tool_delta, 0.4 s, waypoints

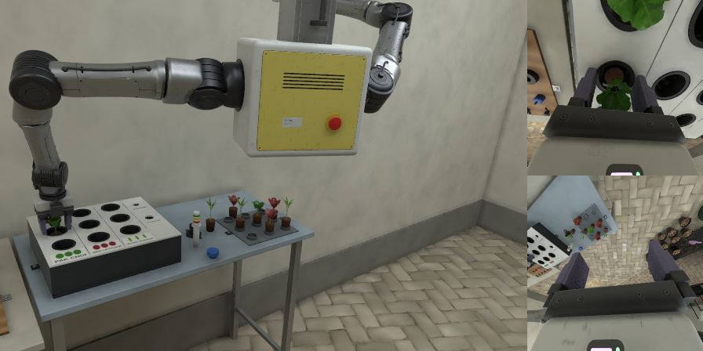R 182 52 1674, 0 100 0, 96 0 29, 94. L -577 586 1110, -7 99 11, 80 -1 60, 56. Base. Camera 706, 2 33 94, 100 -7 0

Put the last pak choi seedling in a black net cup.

R500500500 L506505455500500501506 B500500500
